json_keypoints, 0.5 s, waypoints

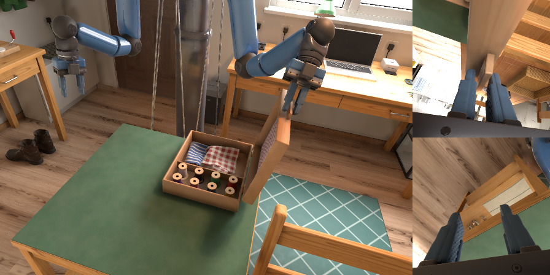R 405 -302 952, 17 0 -99, -86 49 -15, 50. L 462 455 1101, 66 -13 -74, -1 98 -18, 18. Base. Camera 1122 377 1465, -77 -17 -62, -28 96 8
{"right": {"points": [384.6, -302.5, 1070.0, 435.1, -319.6, 956.9, 374.9, -284.9, 946.6]}, "left": {"points": [382.4, 470.2, 1189.5, 461.8, 473.8, 1097.7, 462.2, 436.4, 1104.4]}, "base": [0.0, 0.0, 0.000]}

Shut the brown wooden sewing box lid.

{"right": {"points": [384.7, -302.5, 1070.4, 435.2, -319.6, 957.3, 375.1, -284.9, 947.0]}, "left": {"points": [384.8, 465.5, 1191.3, 463.1, 467.4, 1099.0, 463.1, 434.8, 1104.2]}, "base": [-0.1, 0.0, 0.000]}
